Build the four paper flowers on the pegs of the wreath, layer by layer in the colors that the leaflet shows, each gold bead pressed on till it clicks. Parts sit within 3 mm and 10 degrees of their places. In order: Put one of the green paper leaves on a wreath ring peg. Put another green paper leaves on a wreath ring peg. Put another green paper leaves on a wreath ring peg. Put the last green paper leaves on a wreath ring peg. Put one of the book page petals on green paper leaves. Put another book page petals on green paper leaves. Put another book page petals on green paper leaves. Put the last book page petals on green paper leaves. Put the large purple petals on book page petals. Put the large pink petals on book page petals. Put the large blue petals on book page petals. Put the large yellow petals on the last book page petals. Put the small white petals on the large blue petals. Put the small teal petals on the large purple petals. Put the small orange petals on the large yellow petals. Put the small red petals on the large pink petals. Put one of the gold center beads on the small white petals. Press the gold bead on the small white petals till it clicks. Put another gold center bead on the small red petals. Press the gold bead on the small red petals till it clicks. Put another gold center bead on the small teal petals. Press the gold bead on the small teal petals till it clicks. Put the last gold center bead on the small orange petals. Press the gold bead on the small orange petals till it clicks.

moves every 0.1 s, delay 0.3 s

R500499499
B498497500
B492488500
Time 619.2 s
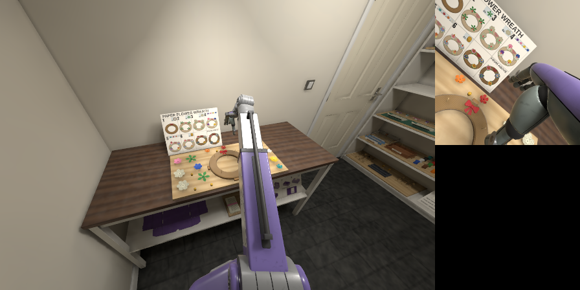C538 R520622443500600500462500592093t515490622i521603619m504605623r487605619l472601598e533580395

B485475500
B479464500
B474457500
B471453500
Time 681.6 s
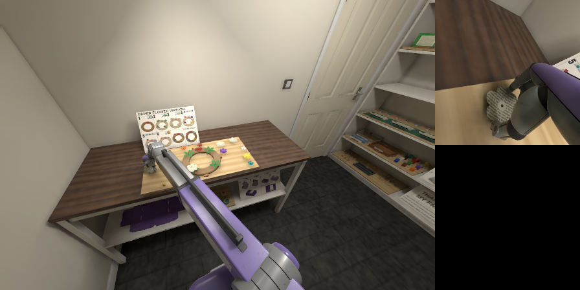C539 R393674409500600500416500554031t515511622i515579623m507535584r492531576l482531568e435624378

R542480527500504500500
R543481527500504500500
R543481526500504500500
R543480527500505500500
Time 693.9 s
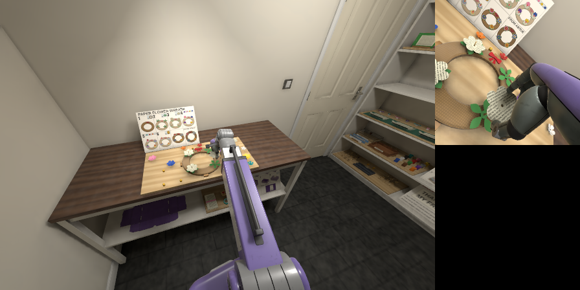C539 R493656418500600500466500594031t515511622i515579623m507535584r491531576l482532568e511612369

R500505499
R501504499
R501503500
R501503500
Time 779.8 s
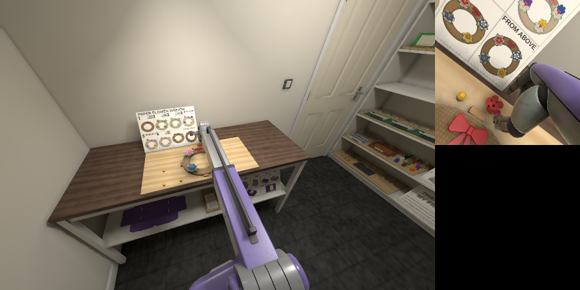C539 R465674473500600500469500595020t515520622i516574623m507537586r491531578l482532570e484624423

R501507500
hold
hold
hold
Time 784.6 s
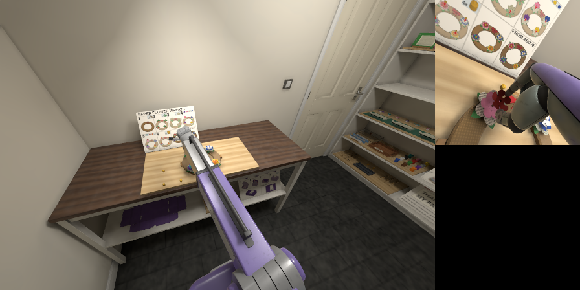C539 R449664442498600501502499600010t515529622i515572623m507536584r492531576l482532568e465616391

R502503499
R501503499
hold
hold
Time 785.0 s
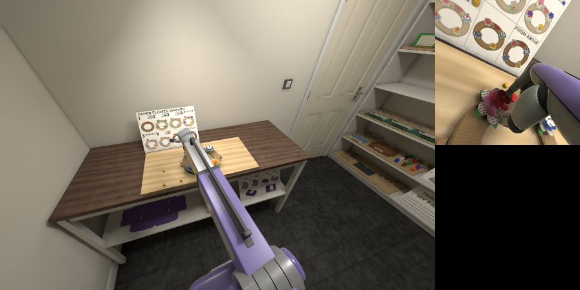C539 R449666442497600501501499600010t515529622i515572623m507536584r492531576l482532568e465618392

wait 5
Rt500501500i500499500
R501500499t500501500i500499500r500501500
Rt500499500i500501500r499500500
Rr500499500
Rt500498500i500502500r500499500
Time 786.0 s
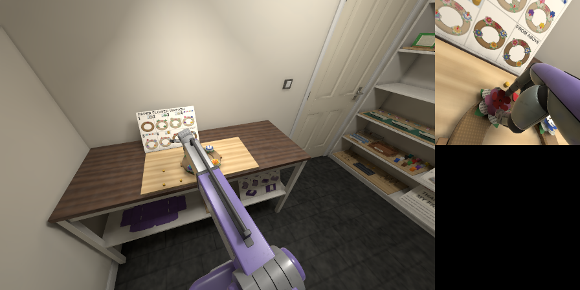C539 R449667442497600501501499600010t515529622i515572623m507536584r492531576l482532568e465618392

Rt500498500i500502500
Rt500493500i500504500m500500501r500501500l500500501
Ri500502500m500500502r500501501l500501502
hold
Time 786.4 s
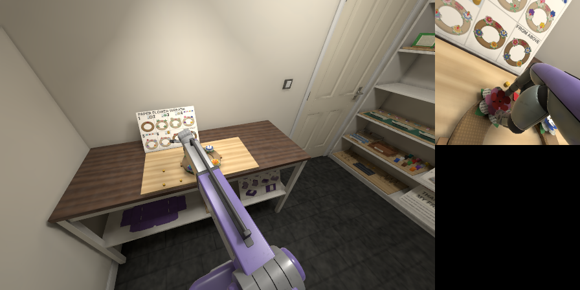C539 R449667442497600501501499600012t515527622i515574623m507536584r492530577l482532568e465619391

R501496500t500505500i500496500m499501502
R501490500500501500500i500495500
R502484502500503500500i500495500
R502482507500507500500i500495500
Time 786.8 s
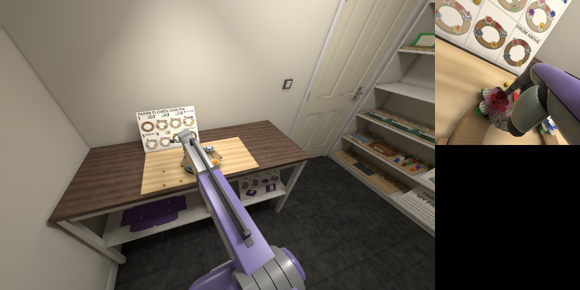C539 R449667442497600501501499600020t515521622i515576623m507536585r492531578l482532570e465618392

R502486513500512499500t500504499i500496500
R502493518500517499500t501513496i501487498m501499497r500499497l501499498
R502500521500519499500t500502499i500496499m501500500r499500500l500500501
R502503522500520499500t500496501i500501500m500500501
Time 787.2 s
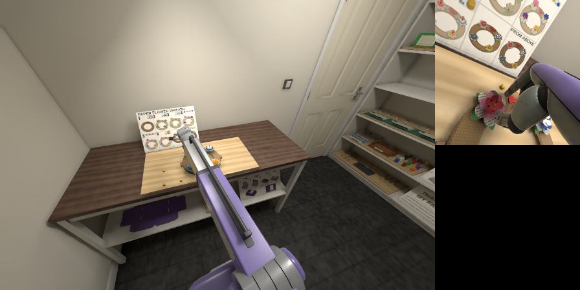C539 R449662444497600501508499600011t515527622i515570623m506537586r492532578l482532570e463613394

R502504521500519499500i499506501r500500501
R502504521500519499500
R503508520500518500500
R503514518500517500500
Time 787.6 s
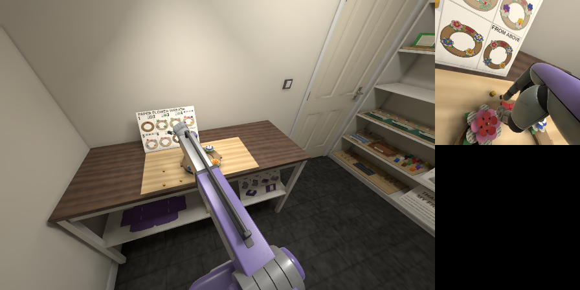C539 R450662453499600501534500594006t515530621i515565622m506536586r491531578l481532570e455614404

R502517513500513499500
R501516508499509499500
R501511504
R502505502500502500500
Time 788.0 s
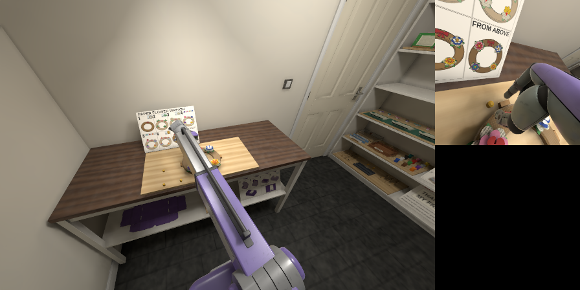C539 R451667461499600500557500582010t515527622i515568623m506536587r491531578l481532570e450618414

hold
R501499499
hold
hold
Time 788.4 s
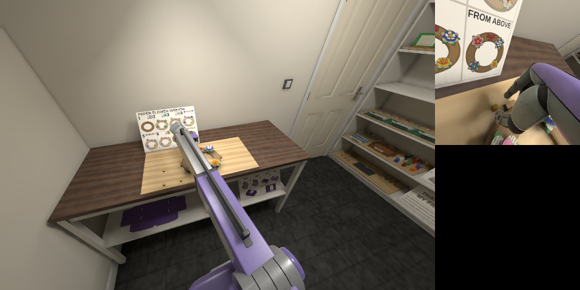C539 R451671463500600500562500579010t515527622i515568623m506536587r491531578l481532570e449621416

hold
R501504500
R502510500
R502513499
R501512499
R500509499
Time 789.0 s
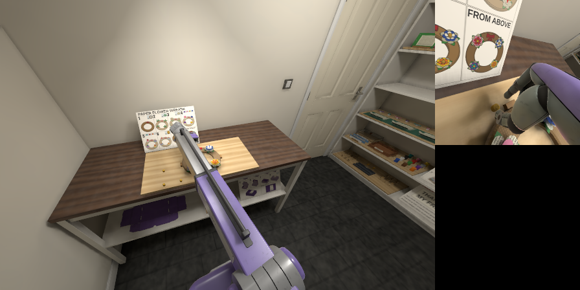C539 R451672463500600500562500579010t515527622i515568623m506536587r491531578l481532570e449623416

R501507500
hold
hold
hold
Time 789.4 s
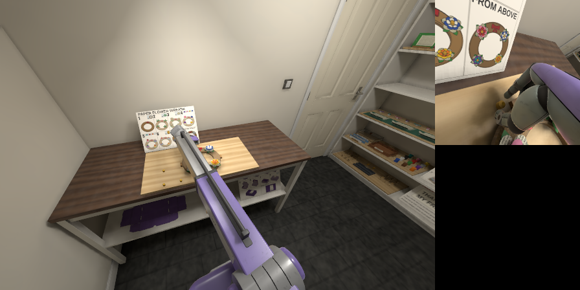C539 R451677463500600500562500579010t515527622i515568623m506536587r491531578l481532570e449627416

Rt500503500i501497500
Rt500506500i501494499
hold
Rt500505500
Rt500505500i500501501
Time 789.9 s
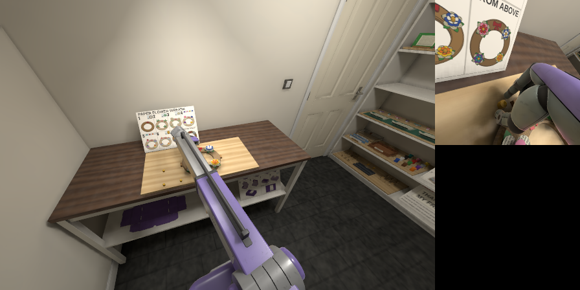C539 R451678463500600500562500579006t515530622i516565623m506536587r491531578l481532570e449627416

Ri500503501
Rt500504500i500502501
Rt500505500i500498500
Rt500505499i500495499
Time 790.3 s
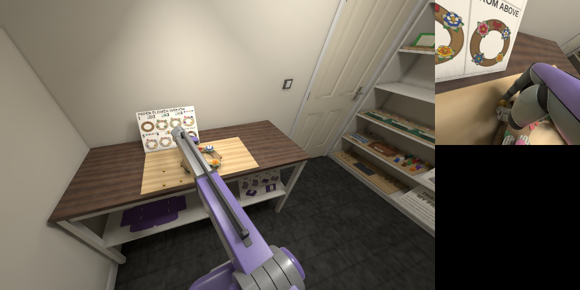C539 R451678463500600500562500579000t515536622i516564622m506536587r491531578l481532570e449627416

Rt500501499i500499500
Rt500503498i500497499m500499498r500500498l501500499
Rm500499497r500499496l501500498
Rm500498496l501500497
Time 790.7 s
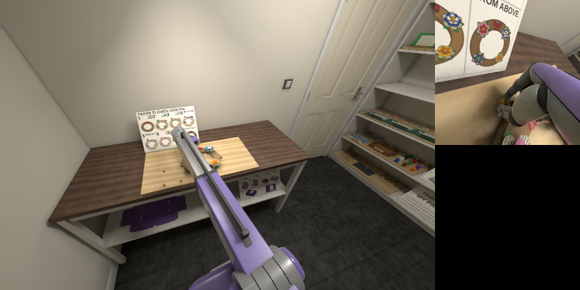C539 R451678463500600500562500579000t515538623i516564622m506536587r491531578l481532570e449627416

Rr500499496
hold
hold
R501493499i500498500m500500498l501500499
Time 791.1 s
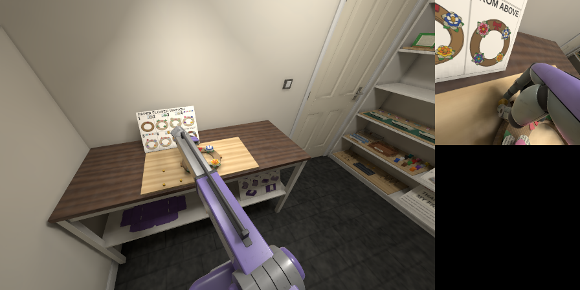C539 R451678463500600500562500579000t515538622i516564622m506535583r492530575l482532567e449627416

R502486499500499500500
R505477498500497500500
R511473497500494500500
R519476494500489500500
R527483492500484500500
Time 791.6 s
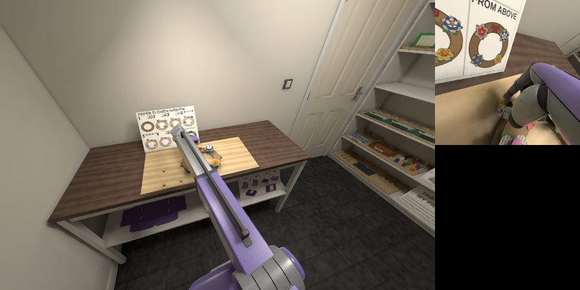C539 R451674463500600500561500579000t515538622i515564622m506535582r492530574l482532566e450623416

R531487490500482501500
R531489490500482501500
R531490491500482500500
R531491491501482500500
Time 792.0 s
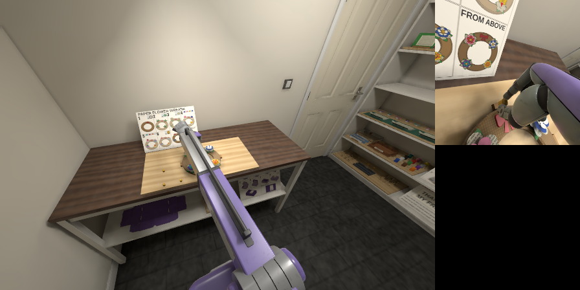C539 R459666460500600500546500589000t515538622i515564622m506535581r492530574l482532566e463617410

R530491490501482500500
R530490490500482500500
R527491492500484500500
R523493493500487501500
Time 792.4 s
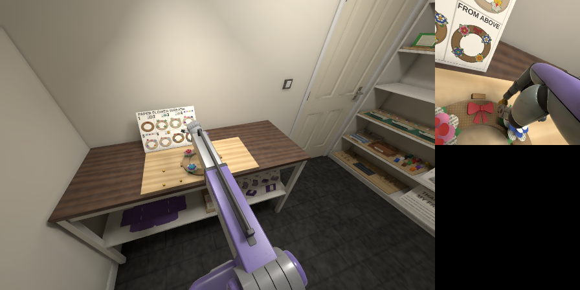C539 R472663456500600500522500598000t515538622i515564622m506535581r492530574l482532566e480614404

R517495495500491501500
R512496496500494500500
R506497498
R502498499500499500500
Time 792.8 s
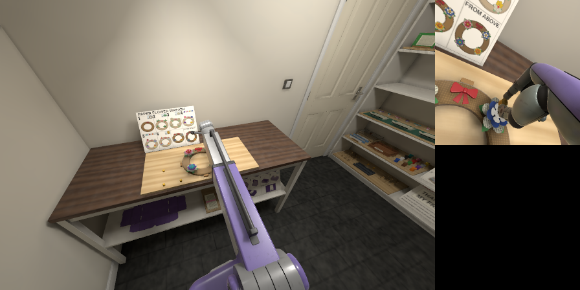C539 R481660453500600500500500600000t515538622i515564622m506535581r492530574l482532566e493612401

hold
hold
R501508499502500500500
R501516498505500500500
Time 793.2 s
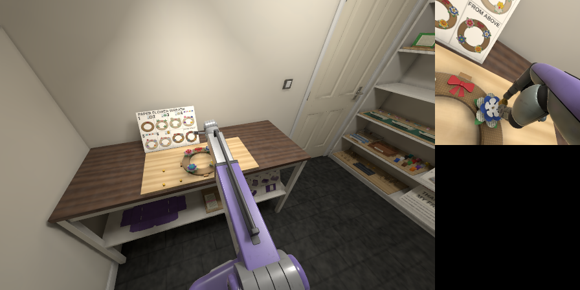C539 R483659453500600500496500600000t515538622i515564622m506535581r492530574l482532566e494611401

R501516498
R500509499
R500505500
R501504499
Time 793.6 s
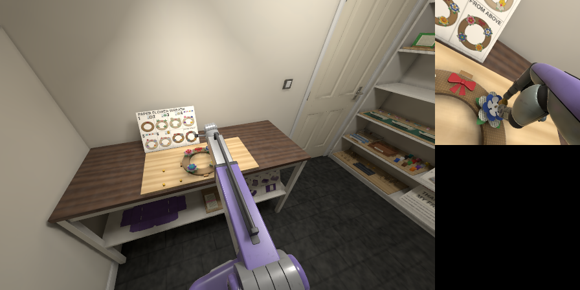C539 R483664453500600505496495600000t515538622i515564622m506535581r492530574l482532566e494617398

R501504499
R501503499
hold
hold
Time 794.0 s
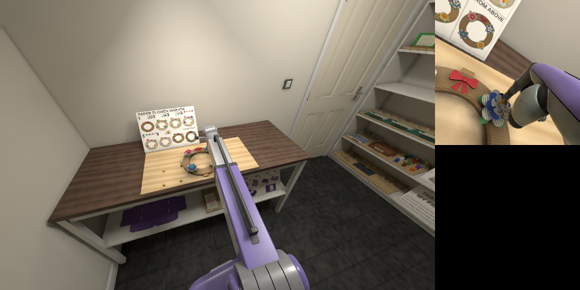C539 R483666453500600505496495600000t515538622i515564622m506535581r492530574l482532566e494618398

hold
Rt500501500i500498500
Rt500499500i500499500
Ri500501500
Rt500499500
Rt500499500i500502500
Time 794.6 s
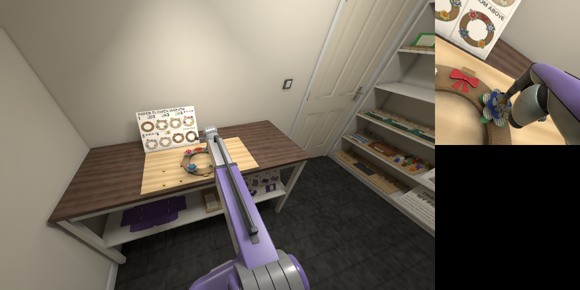C539 R483667453500600505496495600000t515538622i515564623m506535581r492530574l482532566e494619398

Ri500502500
Rt500495500i500504500m500500501r500500501l500500501
Rt500492500m500501503r500501502l500500502
Rr500501503l500501502
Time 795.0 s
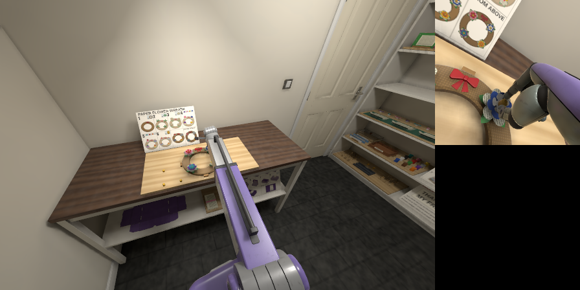C539 R483667453500600505496495600000t515536622i515566623m506535581r492530574l482532566e494619398

Rt500495500i499500500m500501503r500501503l500501502
Rm500501502l500501502
Ri500499500m500501502l500500503
Ri500499500
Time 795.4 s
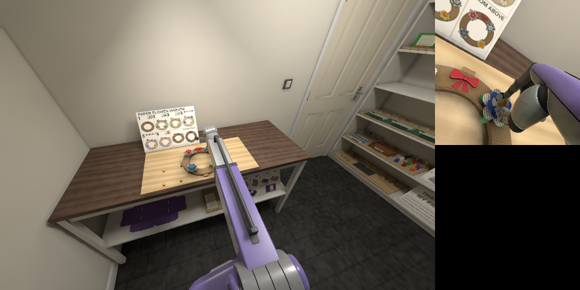C539 R483667453500600505496495600008t515529622i515569623m506536584r492531576l482532568e494619398

Rm500500501
R501497499
R501493499
R501491499
R501491498
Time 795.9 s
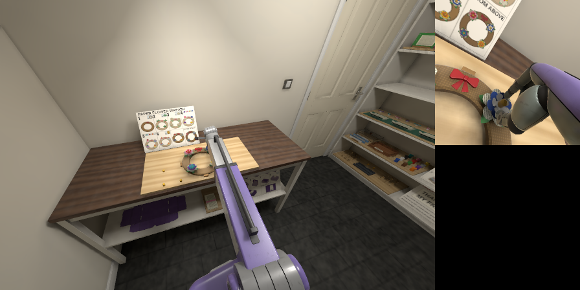C539 R483667453500600505496495600009t515528622i515568623m506537586r492531578l482532570e494619398

R501493495499500500500
R500495490496500500500
R500498489495500500500
R501501492
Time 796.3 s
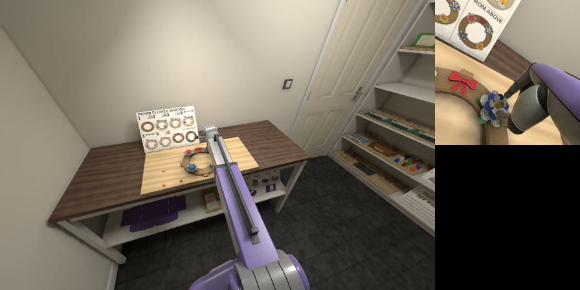C539 R484664452500600505496495600009t515528622i515568623m506536587r492532578l482532570e495616398

R501503496
R501505498
R501506499
R501507499
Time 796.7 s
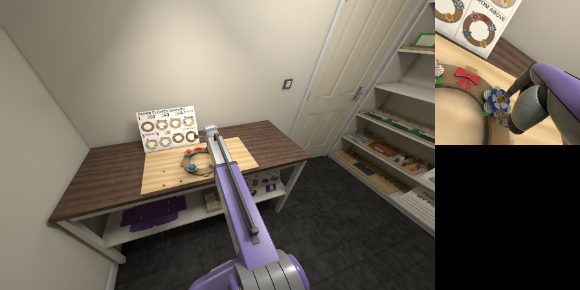C539 R483664449500600500496500600009t515528622i515568623m506536587r492532578l482532570e495615397

R501509499
R501511499i500498500
R501511499
Ri500496500
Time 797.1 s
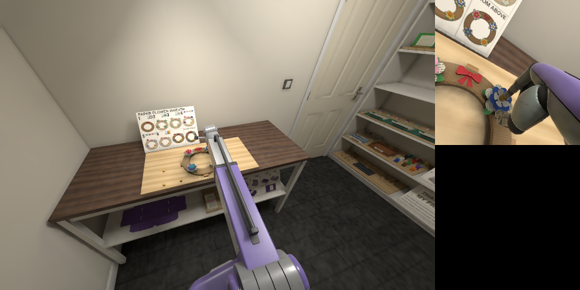C539 R486662450500600501496499600010t515528622i515570623m506536587r492532578l482532570e498614398

Ri501496500
hold
Ri501495500
R501509499
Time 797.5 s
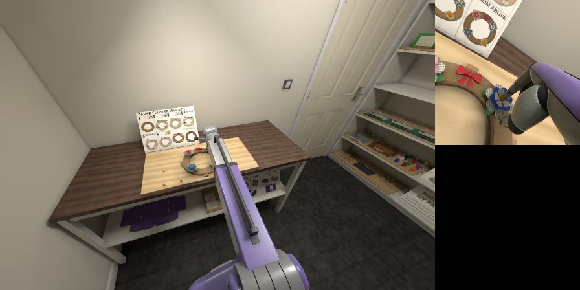C539 R486662451500600502496498600010t515528622i515569623m506536587r492532578l482532570e498614398

R500504499
R499497498497499500500i501495499
R491490493498496500500
R480484487499492500500
R468488480500486500500i499501500
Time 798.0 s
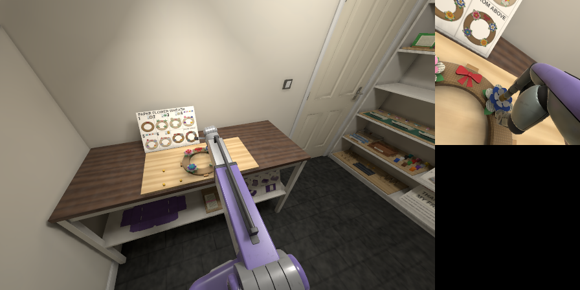C539 R486662451500600502496498600010t515528622i515568623m506536587r492532578l482532570e498613398

R459497475499482500500i499503501
R455502472499481500500
R454503472500481501500
R454504472500480501500
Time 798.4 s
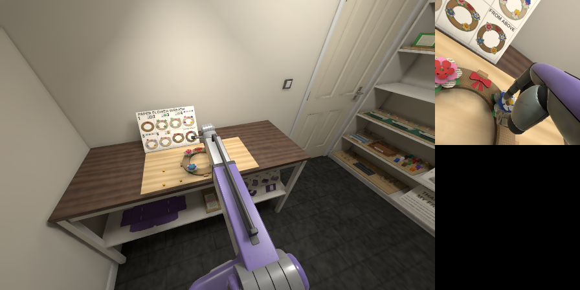C539 R474661443500600501482499598008t515528622i515565622m506536587r492532578l482532570e488613391

R454505472500480501500
R454507472499480500500
R455508472499481501500
R454508472500480501500
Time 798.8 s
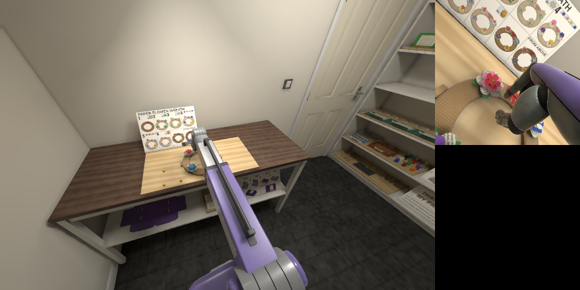C539 R455662432500600501456500590009t515528622i515567623m506536587r492532578l482532570e478615384

R454508472500480501500
R454509472500480501500
R455509473499481501500
R458508475499482501500
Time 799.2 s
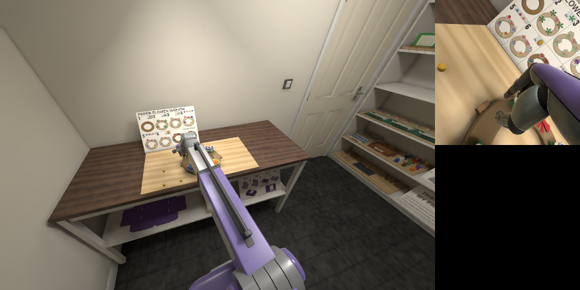C539 R436666421501600501433500574009t515528622i515567623m506536587r492532578l482532570e467618379

R464506478500485501500
R475505484500489501500
R484503489500492501500
R493501495
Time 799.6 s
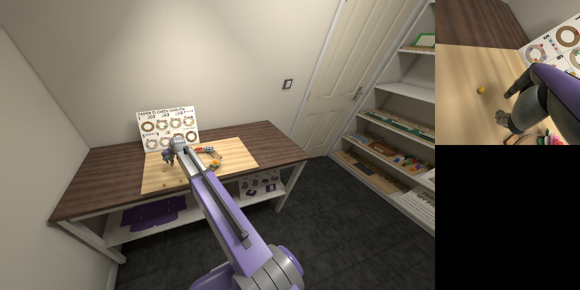C539 R418670410500600500416500555009t515528622i515567623m506536587r492532578l482532570e456620377

hold
hold
hold
R501505500
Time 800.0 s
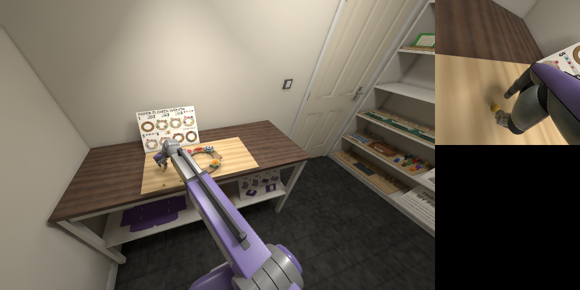C539 R411671407500600500412500547009t515528622i515567623m506536587r492532578l482532570e452621376

R502511500
R502513500
R501512500
R501509499500500500500
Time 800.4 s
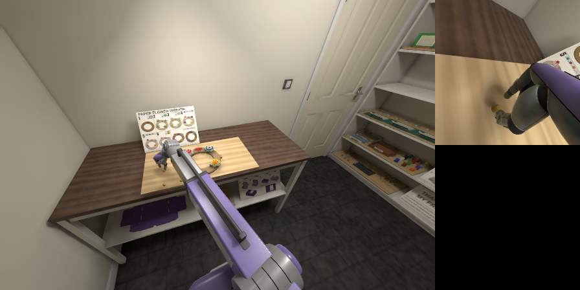C539 R411673407500600500412500547009t515528622i515567623m506536587r492532578l482532570e452624376

R501506499
hold
R501500500
hold
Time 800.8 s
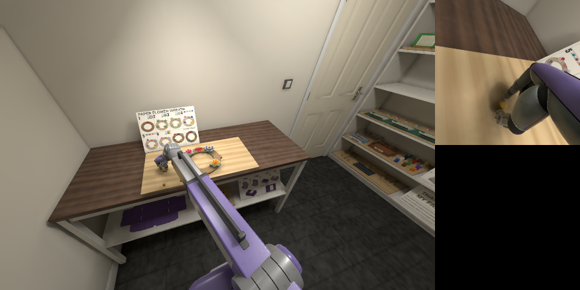C539 R412678407500600500412500547009t515528622i515567623m506536587r492532578l482532570e452627376

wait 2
Rt500504500i500496499
Rt500505500i501494499
Rt500505500i500496500
Rt500504500i500501500
Rt500504500i500502500
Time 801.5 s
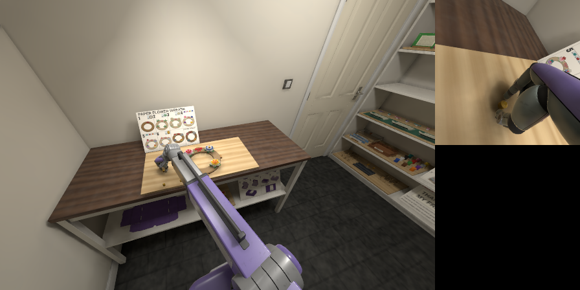C539 R411678407500600500412500547005t515530622i516564622m506536587r492532578l482532570e452627376

Rt500504500i500498500
Rt500504500i500499500
Rt500504500i500501500
Rt500502499i500502500
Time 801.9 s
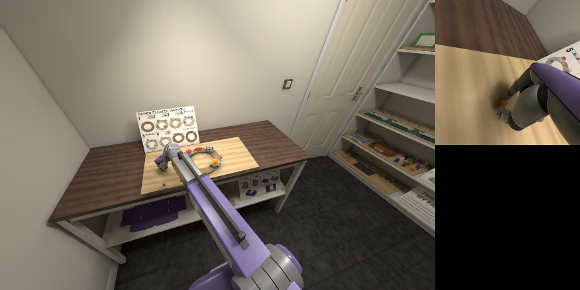C539 R411678407500600500412500547000t515535622i516564622m506536587r492532578l482532570e452627376

Ri500499500m500499498r500499498l501500498
Rt500502499i500497499m500499497r500499496l501500497
Rm500498496
Rm500499497r500499497l501499498
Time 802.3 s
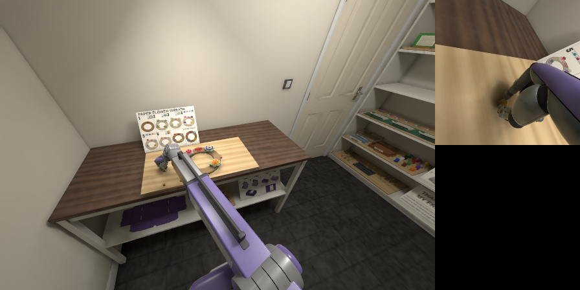C539 R411678407500600500412500547000t515537622i516565623m506536586r492531578l482532570e452627376

Ri500498500r500499498
Rm500500498
R501498499r500500498
R501492500
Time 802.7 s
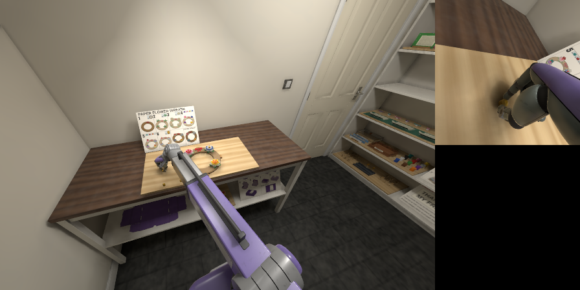C539 R411678407500600500412500547000t515537622i516564622m506535582r492530574l482531567e452627376

R503485501
R509478507
R517475515
R528478526
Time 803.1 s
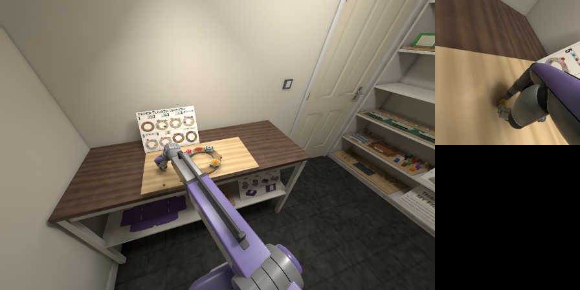C539 R412675407500600500412500547000t515537622i516564622m506535581r492530573l482531566e453625376

R536484535
R540486539
R540487539
R541487539
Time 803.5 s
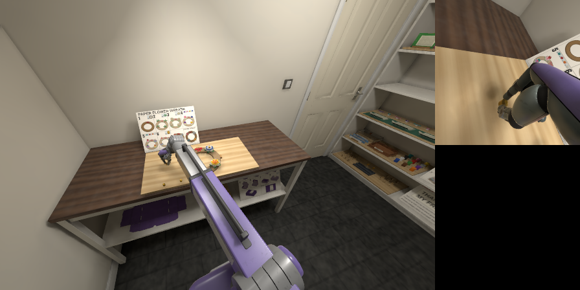C539 R421667416500600500412500547000t515537622i516564622m506535581r492530573l482531566e461618385

R539488538
R536489534
R531490529
R524492522
